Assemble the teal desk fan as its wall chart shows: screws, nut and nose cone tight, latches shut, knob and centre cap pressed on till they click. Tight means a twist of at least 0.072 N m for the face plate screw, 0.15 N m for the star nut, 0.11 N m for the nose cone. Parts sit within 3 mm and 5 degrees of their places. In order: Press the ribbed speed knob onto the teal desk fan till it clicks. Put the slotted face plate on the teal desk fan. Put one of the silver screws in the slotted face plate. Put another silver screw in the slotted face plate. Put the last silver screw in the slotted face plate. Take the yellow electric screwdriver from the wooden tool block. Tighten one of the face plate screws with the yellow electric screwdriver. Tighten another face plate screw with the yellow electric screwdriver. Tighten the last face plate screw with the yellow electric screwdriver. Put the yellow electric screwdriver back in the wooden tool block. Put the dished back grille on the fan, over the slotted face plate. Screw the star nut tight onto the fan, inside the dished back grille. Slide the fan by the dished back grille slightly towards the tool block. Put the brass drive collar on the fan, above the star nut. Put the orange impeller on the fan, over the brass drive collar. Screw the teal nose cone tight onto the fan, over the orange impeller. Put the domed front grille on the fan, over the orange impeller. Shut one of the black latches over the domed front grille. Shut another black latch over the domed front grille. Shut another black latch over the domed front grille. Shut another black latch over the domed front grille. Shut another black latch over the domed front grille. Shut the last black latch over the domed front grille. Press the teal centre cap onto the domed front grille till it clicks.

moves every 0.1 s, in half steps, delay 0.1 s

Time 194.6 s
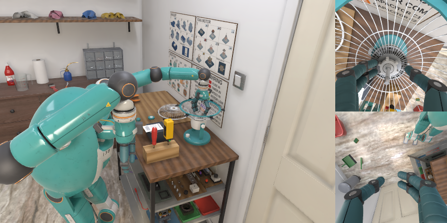C526 R474608383499600500496500600028t500477646i512522647m488522646e416583353 L555653568500600500578500437059t500539645i512462647m488463646e485606592

L501500506500390498500
L500500504500390498500
L500500504500392500500e498492502
L500500504500392500500
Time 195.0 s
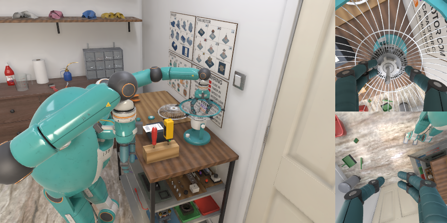C526 R474608383499600500496500600028t500477646i512522647m488522646e416584353 L555653568500600500599500513059t500539645i512462647m488463646e485605592

L498498504500392498500
L498498504500392498500
L496500504500390500500
L496502502500390500500
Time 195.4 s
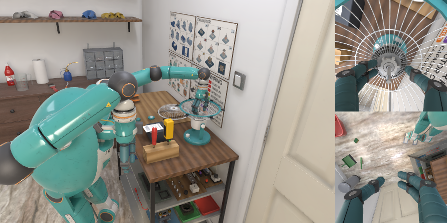C526 R474608383500600500496500600028t500477646i512522647m488522646e416584353 L555653569500600500560500580059t500539645i512462647m488463646e484604593

L496500500500390498500
L496500500500390498500
L496500500500398500500t500496500i500504500m500503500
L498502500500436500500t500493500i500505500m500505500
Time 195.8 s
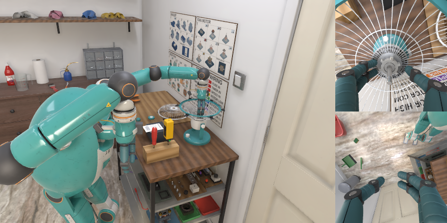C526 R474608383499600500497500600028t500477646i512522647m488522646e416584353 L554653569501600500484500599059t500539645i512462647m488463646e483604594

L500506500500476500500t500497500i500503500m500503500
Lt500492499i500507499m500507499
Lt500501500i500501500m500501500
Lt500497500i500503500m500503500
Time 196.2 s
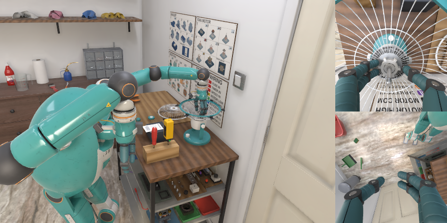C526 R474608383499600500496500600028t500477646i512522647m488522646e416584353 L553654569500600500465500594047t500532645i512468646m488468646e483604594

Lt500497501i500499501m500504501
hold
Lt500496500m500505500
Lt500495500m500505500
